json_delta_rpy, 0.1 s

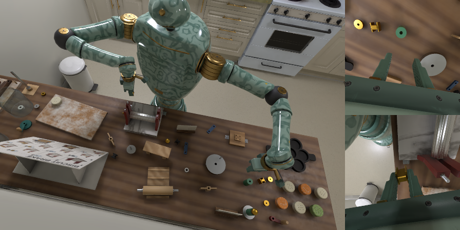R 281 -97 147, 1 -2 -100, 85 53 0, 21. L 318 641 144, 0 -1 -100, 56 -83 1, 44. Base. Camera 728 361 1014, -45 -19 -87, -51 85 8

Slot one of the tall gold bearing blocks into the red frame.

{"right": {"grip": 0.00}, "left": {"position": {"x": -4.3, "y": 20.5, "z": -10.4}, "rotation": {"roll": 0.0, "pitch": -0.1, "yaw": 3.5}}}
